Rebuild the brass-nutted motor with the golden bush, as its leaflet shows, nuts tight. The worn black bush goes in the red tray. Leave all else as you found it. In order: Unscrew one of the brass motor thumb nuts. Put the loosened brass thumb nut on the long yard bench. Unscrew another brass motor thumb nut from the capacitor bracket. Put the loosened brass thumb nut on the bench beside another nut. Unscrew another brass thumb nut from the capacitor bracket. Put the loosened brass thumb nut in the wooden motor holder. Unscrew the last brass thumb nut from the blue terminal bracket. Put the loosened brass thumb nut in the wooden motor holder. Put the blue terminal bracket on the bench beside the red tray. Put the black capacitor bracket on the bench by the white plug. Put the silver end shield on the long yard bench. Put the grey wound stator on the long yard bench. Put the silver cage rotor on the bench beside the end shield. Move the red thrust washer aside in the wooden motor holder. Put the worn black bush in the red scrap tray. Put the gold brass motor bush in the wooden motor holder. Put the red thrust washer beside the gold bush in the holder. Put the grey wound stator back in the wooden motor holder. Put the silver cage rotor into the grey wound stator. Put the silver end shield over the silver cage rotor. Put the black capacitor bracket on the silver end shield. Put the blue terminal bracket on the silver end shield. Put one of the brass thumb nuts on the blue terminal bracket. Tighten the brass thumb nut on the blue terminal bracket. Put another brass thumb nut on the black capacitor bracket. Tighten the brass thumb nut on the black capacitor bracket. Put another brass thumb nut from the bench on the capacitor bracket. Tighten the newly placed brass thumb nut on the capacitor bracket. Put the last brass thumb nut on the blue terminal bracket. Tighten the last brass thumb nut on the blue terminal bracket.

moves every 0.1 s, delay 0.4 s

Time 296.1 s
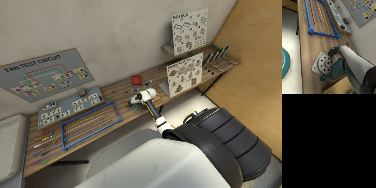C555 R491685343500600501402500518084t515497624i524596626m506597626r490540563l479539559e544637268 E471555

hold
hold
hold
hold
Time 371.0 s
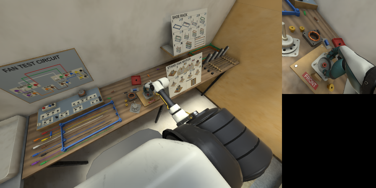C555 R518676373500600500427500568068t515506625i524590626m507587626r490540566l479539559e564630283 E471555

R495488501t504492497m499520497
R493490500500501500500t501499500
R491490500500502500500t499503501m500498501
R487493499500503500500m500493502
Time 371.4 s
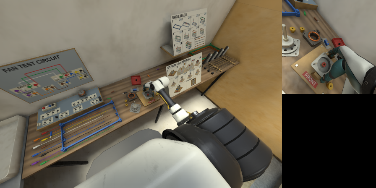C555 R518674373501600499427501568094t514490624i523603625m507596626r490540566l479539560e565629283 E471555

R484496498500504500500m500492502
R482500497500504500500
R481503498500504500500
R482505498500504500500
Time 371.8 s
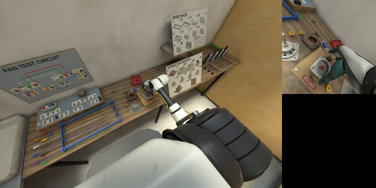C555 R515669373501600500429501570096t515488623i523604625m506610624r490540566l479539560e564629284 E471555

R482506498500504500500
R482507498500505500500
R482506498500505500500
R482506498500504500500
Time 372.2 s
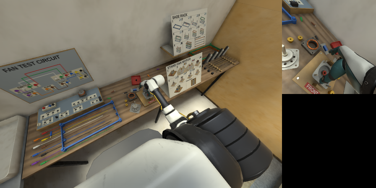C555 R508669372500600499433501574096t515490623i523604625m506604626r490540566l479539560e553633282 E471555

R482506498500504499500
R482506498501504499500
R482506498501504500500
R482506498500504500500
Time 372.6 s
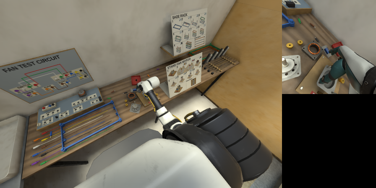C555 R502671372500600499437501578096t515490623i523604625m506604626r490540566l479539560e546634281 E471555

R482506498500504500500
R482506497500504500500
R483506497500504500500
R484505498500504500500
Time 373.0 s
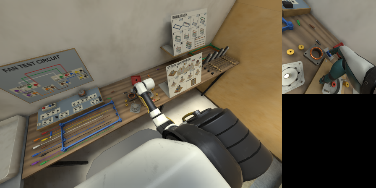C555 R495673371500600499442501581096t515490623i523604625m506604626r490540566l479539560e538635279 E471555

R485505498501504500500
R486505498501503500500
R488505498500503500500
R489504499
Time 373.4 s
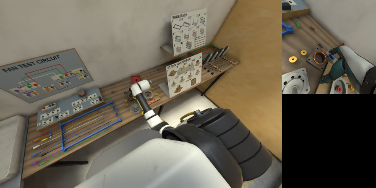C555 R488675370500600499446501584096t515490623i523604625m506604626r490540566l479539560e530635277 E471555

R491503499500502500500
R493502499500502500500
R494502499500502500500
R496502499
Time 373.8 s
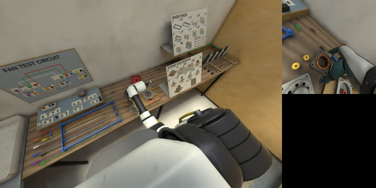C555 R483677370500600499450501587096t515490623i523604625m506604626r490540566l479539560e524634276 E471555

R497502499
hold
hold
hold
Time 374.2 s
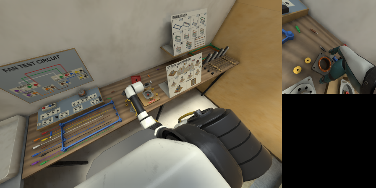C555 R481678370500600499452501588096t515490623i523604625m506604626r490540566l479539560e521634275 E471555

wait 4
R500505499501500500500
R500510499
R500516499
R500518500
R500516500
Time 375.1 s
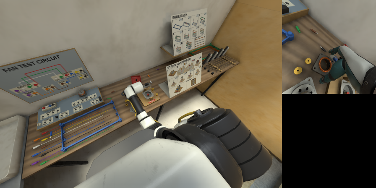C555 R480678370500600499452501588096t515490623i523604625m506604626r490540566l479539560e521634275 E471555

R500511500
R499506500
R499503499
hold
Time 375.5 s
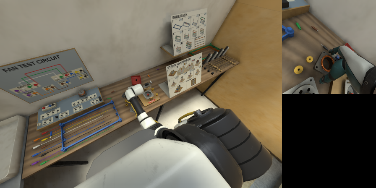C555 R480684369500600500452500588096t515490623i523604625m506604626r490540566l479539560e521634275 E471555

hold
hold
hold
hold
Rt500509501i500495500m500496499
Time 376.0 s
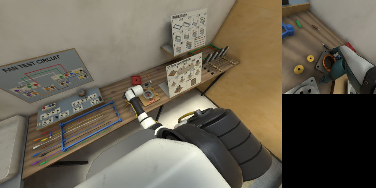C555 R480686369500600500452500588096t515490623i523604625m506604626r490540566l479539560e522634275 E471555

hold
Rt500508501i501495500m500495500
Rt500506500i501495500m500494500
Rt500505500i500494500m500494500
Rt500505500i500494500m500495500
Rt500506500i500499500m500495500
Rt500506500m500499500
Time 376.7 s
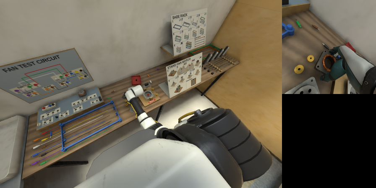C555 R480686369500600500452500588086t515498624i523599625m506600625r490540566l479539560e522634275 E471555

Rt501520500i499488501m500490500r500500499l500500499
Rt502540494i498476500m500480498r500500497l500500497
Rt504556484i498467498m500470495l501500497
Rr500500497
R500498500t504556483i498468497r500500497l501501498
R500493500l501501498
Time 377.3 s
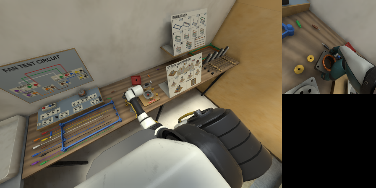C555 R480686369500600500452500588074t515505624i524594625m506594625r490540566l479539559e522634275 E471555

R500483500r500500497l500500498
R499469501501500500500t505555482m499471494r500500497l500500498
R504461501501507500500
R513457501501518500500t506555482r500501497l500501498
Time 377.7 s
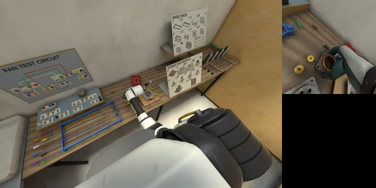C555 R480686369500600499453500588071t515506625i525592626m506593625r490540562l479539556e522634275 E471555

R523466501500528500500
R528478501500533499500
R530489501500536499500i497468497r500501499l500501499
R531493502500537499500
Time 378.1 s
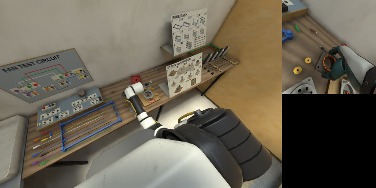C555 R481677370500600500455500589071t514507625i525592626m506593625r490540559l479540553e521634274 E471555

R531495502500538499500
R531495502500538499500r499501499
R531494502501538499500
R531494502501538499500
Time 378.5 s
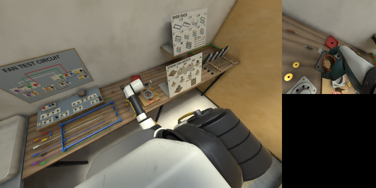C555 R493667370500600500502500600071t515507625i525592626m506593625r490541557l478541552e520634273 E471555

R531495502500537499500
R531496502500537499500
R526501502500531499500
R516507501500520499500
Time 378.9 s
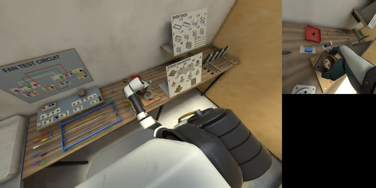C555 R504666371500600500546501589071t515507625i524592626m505593625r490542556l478542551e521634276 E471555

R507509500500510500500
R502504499
hold
hold
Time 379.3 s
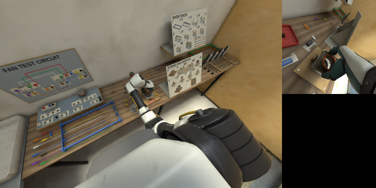C555 R516665372500600500582500557071t515507625i524593625m505593625r490542556l478542551e522632283 E471555

hold
hold
hold
hold
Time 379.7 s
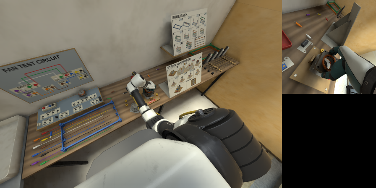C555 R518668372500600500587500550071t515507625i524592626m505593625r490542556l478542551e523631285 E471555

R498502499500500499500
R497505499
R497506499
R499505499500501500500
R500503499
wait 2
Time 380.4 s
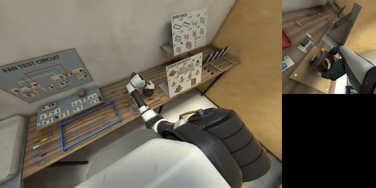C555 R517669372500600500587500550071t515507625i524592626m505593625r490542556l478542551e523631285 E471555

hold
R499502499
R500507499
R500512499
R500513499
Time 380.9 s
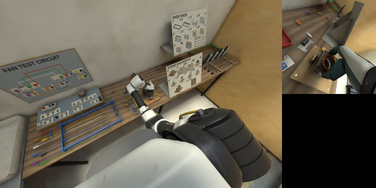C555 R517671372500600499587500549071t515507625i524592626m505593625r490542556l478542551e523631285 E471555

R499511499
R499507499
R499503499
hold
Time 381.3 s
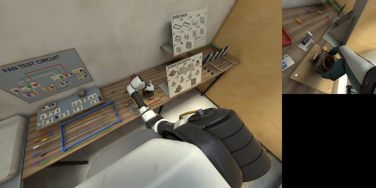C555 R517675373500600499587500549071t515507625i524592626m505593625r490542556l478542551e523631285 E471555

hold
R499500499t503543491i497476499m501478497r500501500
Rt501515500i499492501m500492500r500501500
Rt500499500i500501500m500501500r500499500
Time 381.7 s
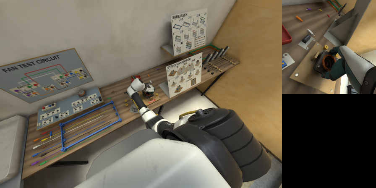C555 R517678372500600499587500549071t515507625i524592625m505593625r490542556l478542551e523631284 E471555

Rt500497499i500503500m500503500r500499500
Rt500496499i500505500m500505500
Rt500480497i500512498m500513499r500500503l500499501
Ri500510499m500511500r500499504l501498505
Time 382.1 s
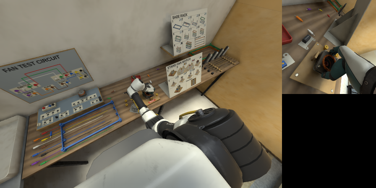C555 R517678373500600499587500549073t515505625i524593626m506594626r490543556l478542551e523631284 E471555

Rt500489499m500507500r500499507l500499504
Rt500500501m501501500l500499503
Rt500504501i499498501m501497500r500499504l500500502
R500500499t500503501r500500502
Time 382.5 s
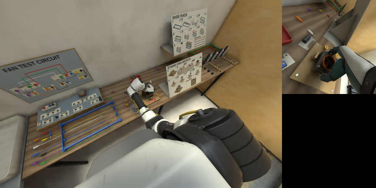C555 R517678373500600500587500549096t515492624i524603625m506603625r490542558l478541552e523631285 E471555

R500496499m500498500r500500502l501500502
R500490499
R499480500l500500502
R499473500
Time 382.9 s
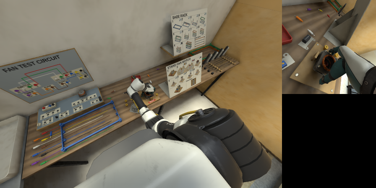C555 R517678373500600499587500549096t515488623i524606624m507605625r490540564l478540556e523631285 E471555

R499474500
R499482499l501499501
R499490499
hold
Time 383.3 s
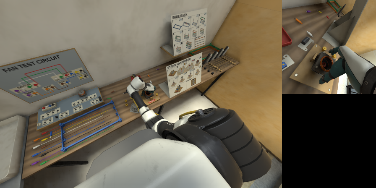C555 R517672373500600500587500549096t515489623i523604625m506604625r490540566l478540558e523631285 E471555

hold
hold
hold
Ri499500500m499493500
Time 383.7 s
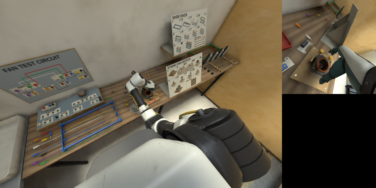C555 R517666373500600499587500549096t515489623i523604625m506604625r490540566l479539560e522631285 E471555

Ri496501500m498474495
Rt500499500i494501499m499450476
Ri493501499m501449455
Rm501469460
Rt500499500
Rm500498493
